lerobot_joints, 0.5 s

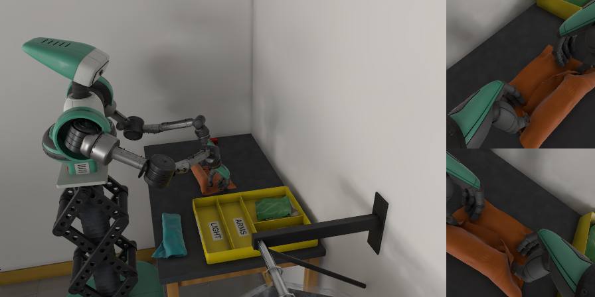R joints 65 24 -83 75 63 -58 48, 518 -8 26, -35 17 -92, 93 20 -31, 26, tips 15 26 124, 21 68 125, 4 67 125, -13 68 122, -28 69 109. L joints 32 21 -25 82 36 -86 18, 506 155 30, -41 -14 -90, -91 15 39, 27, tips 15 -26 125, 21 -67 125, 4 -68 125, -13 -68 121, -28 -70 109. Torso joints 345. Base. Camera 246 -1619 1069, 17 87 -47, 98 -20 -3
{"right_j1.pos": 65.3, "right_j2.pos": 23.7, "right_j3.pos": -83.1, "right_j4.pos": 75.1, "right_j5.pos": 62.8, "right_j6.pos": -57.8, "right_j7.pos": 47.5, "right_grip.pos": 27, "right_thumb_x.pos": 15.3, "right_thumb_y.pos": 26.2, "right_thumb_z.pos": 124.3, "right_index_x.pos": 21.0, "right_index_y.pos": 67.7, "right_index_z.pos": 125.1, "right_middle_x.pos": 4.0, "right_middle_y.pos": 66.8, "right_middle_z.pos": 125.3, "right_ring_x.pos": -13.0, "right_ring_y.pos": 67.7, "right_ring_z.pos": 121.7, "right_little_x.pos": -27.9, "right_little_y.pos": 69.3, "right_little_z.pos": 109.1, "left_j1.pos": 32.0, "left_j2.pos": 20.9, "left_j3.pos": -25.2, "left_j4.pos": 82.4, "left_j5.pos": 36.3, "left_j6.pos": -86.0, "left_j7.pos": 18.0, "left_grip.pos": 28, "left_thumb_x.pos": 15.1, "left_thumb_y.pos": -25.7, "left_thumb_z.pos": 124.7, "left_index_x.pos": 21.0, "left_index_y.pos": -67.5, "left_index_z.pos": 125.5, "left_middle_x.pos": 4.2, "left_middle_y.pos": -67.5, "left_middle_z.pos": 125.2, "left_ring_x.pos": -12.9, "left_ring_y.pos": -68.2, "left_ring_z.pos": 121.2, "left_little_x.pos": -27.6, "left_little_y.pos": -69.6, "left_little_z.pos": 109.2, "t1.pos": 344.8, "forward.pos": 0.0, "left.pos": 0.0, "turn_left.pos": 0.0}

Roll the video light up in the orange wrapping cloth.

{"right_j1.pos": 67.4, "right_j2.pos": 24.0, "right_j3.pos": -81.5, "right_j4.pos": 76.1, "right_j5.pos": 64.4, "right_j6.pos": -60.8, "right_j7.pos": 47.1, "right_grip.pos": 27, "right_thumb_x.pos": 14.8, "right_thumb_y.pos": 25.5, "right_thumb_z.pos": 124.8, "right_index_x.pos": 21.0, "right_index_y.pos": 67.6, "right_index_z.pos": 124.9, "right_middle_x.pos": 4.1, "right_middle_y.pos": 67.4, "right_middle_z.pos": 125.9, "right_ring_x.pos": -12.9, "right_ring_y.pos": 67.8, "right_ring_z.pos": 121.7, "right_little_x.pos": -27.8, "right_little_y.pos": 69.4, "right_little_z.pos": 109.1, "left_j1.pos": 34.7, "left_j2.pos": 21.0, "left_j3.pos": -24.6, "left_j4.pos": 83.4, "left_j5.pos": 37.2, "left_j6.pos": -89.6, "left_j7.pos": 18.6, "left_grip.pos": 27, "left_thumb_x.pos": 15.0, "left_thumb_y.pos": -26.6, "left_thumb_z.pos": 124.6, "left_index_x.pos": 20.8, "left_index_y.pos": -68.1, "left_index_z.pos": 125.9, "left_middle_x.pos": 4.3, "left_middle_y.pos": -67.6, "left_middle_z.pos": 125.2, "left_ring_x.pos": -12.9, "left_ring_y.pos": -68.3, "left_ring_z.pos": 121.2, "left_little_x.pos": -28.0, "left_little_y.pos": -69.8, "left_little_z.pos": 109.1, "t1.pos": 344.9, "forward.pos": 0.0, "left.pos": 0.1, "turn_left.pos": 0.0}
